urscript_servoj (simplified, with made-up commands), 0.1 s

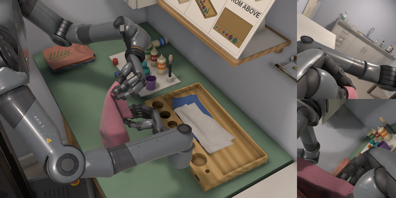R joints 19 41 -23 75 130 -98 -12, 404 -162 173, -85 53 -8, 53 85 0, 35, tips 17 21 123, 26 72 125, 6 73 124, -15 72 121. L joints 30 12 -37 105 92 -70 26, 367 -180 310, -83 -47 -31, -49 87 1, 0, tips 12 -44 122, 24 -48 124, 6 -54 127, -13 -48 121. Torso joints 744. Camera 261 -930 991, 19 70 -69, 96 -27 -1
right: servoj([0.3263, 0.7095, -0.3948, 1.3153, 2.2679, -1.7121, -0.2055])
right: rq_move(163)
right: set_thumb([0.017, 0.021, 0.123])
right: set_index([0.026, 0.072, 0.125])
right: set_middle([0.006, 0.073, 0.124])
right: set_ring([-0.015, 0.072, 0.121])
left: servoj([0.5210, 0.2142, -0.6389, 1.8267, 1.6122, -1.2235, 0.4472])
left: rq_move(255)
left: set_thumb([0.012, -0.044, 0.122])
left: set_index([0.024, -0.048, 0.124])
left: set_middle([0.006, -0.054, 0.127])
left: set_ring([-0.013, -0.048, 0.121])
set_torso([0.744])

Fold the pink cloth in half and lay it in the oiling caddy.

right: servoj([0.3189, 0.7098, -0.3954, 1.3291, 2.2675, -1.7041, -0.2018])
right: set_thumb([0.016, 0.021, 0.123])
right: set_index([0.026, 0.073, 0.124])
right: set_middle([0.006, 0.072, 0.124])
right: set_ring([-0.015, 0.073, 0.122])
left: set_thumb([0.022, -0.077, 0.104])
left: set_index([0.022, -0.026, 0.112])
left: set_middle([0.006, -0.038, 0.118])
left: set_ring([-0.012, -0.048, 0.121])
